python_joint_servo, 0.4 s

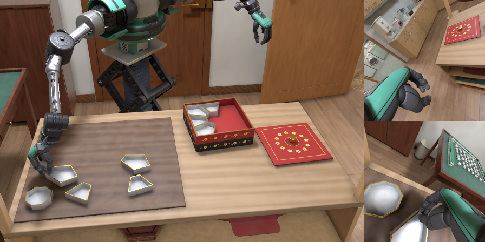R joints 93 81 -117 47 85 -80 119, 284 -765 45, 15 9 -98, -85 -50 -17, 0, tips 15 40 124, 23 54 125, 6 53 125, -10 41 63, -21 39 57. L joints 60 73 -45 115 63 -74 38, 508 309 220, 0 1 -100, -100 0 0, 13, tips 15 -33 124, 24 -60 125, 7 -61 125, -10 -40 66, -22 -39 60. Torso joints 279. Base. Camera 1262 -1233 965, -51 63 -59, 78 62 0
right.servo_j([1.627, 1.415, -2.046, 0.825, 1.485, -1.404, 2.072])
right.gripper.move(0.000)
right.move_thumb(0.015, 0.040, 0.124)
right.move_index(0.023, 0.054, 0.125)
right.move_middle(0.006, 0.053, 0.125)
right.move_ring(-0.010, 0.041, 0.063)
right.move_little(-0.021, 0.039, 0.057)
left.servo_j([1.051, 1.282, -0.788, 2.014, 1.104, -1.299, 0.659])
left.gripper.move(0.013)
left.move_thumb(0.015, -0.033, 0.124)
left.move_index(0.024, -0.060, 0.125)
left.move_middle(0.007, -0.061, 0.125)
left.move_ring(-0.010, -0.040, 0.066)
left.move_little(-0.022, -0.039, 0.060)
torso.move(0.279)
base.move(0.000, 0.000, 0.000)

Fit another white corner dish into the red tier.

right.servo_j([1.811, 1.547, -1.909, 1.058, 1.254, -1.642, 2.092])
right.move_thumb(0.017, 0.059, 0.116)
right.move_index(0.022, 0.046, 0.121)
right.move_middle(0.006, 0.045, 0.121)
right.move_ring(-0.010, 0.041, 0.059)
right.move_little(-0.020, 0.039, 0.054)
left.servo_j([1.051, 1.282, -0.788, 2.013, 1.105, -1.298, 0.658])
left.move_middle(0.006, -0.061, 0.125)
left.move_little(-0.021, -0.039, 0.060)
